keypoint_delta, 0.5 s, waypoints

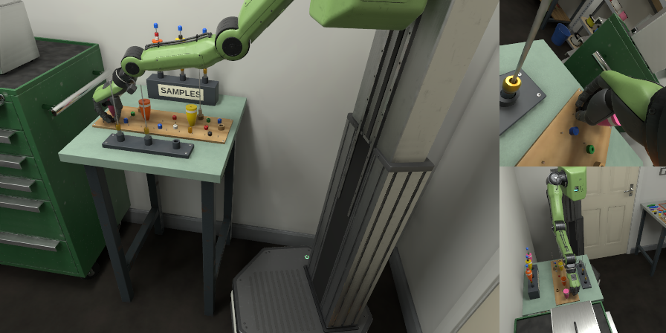R -406 527 947, -1 98 21, -100 1 -7, 7, tips 15 36 124, 24 57 126, 6 58 125, -10 41 62. Base. Camera 548, 4 59 81, 100 -7 0

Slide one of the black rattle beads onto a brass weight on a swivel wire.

R548415465493500501507500502t500505499i499497499m500498499r500501500 B500500500
